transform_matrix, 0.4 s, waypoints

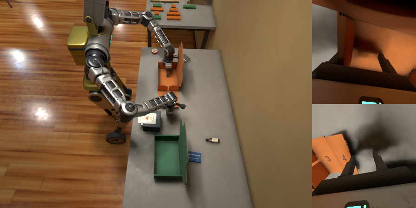R 462 -272 31, 1 16 -99, -4 -99 -16, 51. L 476 110 14, 0 -1 -100, -4 -100 1, 88. Base. Camera 348 -908 1117, 2 54 -84, 100 -2 1
right matrix: 0.999 -0.043 0.009 0.462 -0.044 -0.987 0.157 -0.272 0.002 -0.157 -0.988 0.031; gripper: 0.051
left matrix: 0.999 -0.036 0.004 0.476 -0.036 -0.999 -0.007 0.110 0.004 0.006 -1.000 0.014; gripper: 0.088
base: 0.000 0.000 0.000

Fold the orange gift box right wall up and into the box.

right matrix: 0.999 -0.036 0.018 0.464 -0.040 -0.871 0.489 -0.239 -0.002 -0.489 -0.872 0.041; gripper: 0.052
left matrix: 1.000 -0.030 0.002 0.475 -0.030 -0.999 0.026 0.110 0.001 -0.026 -1.000 0.002; gripper: 0.089
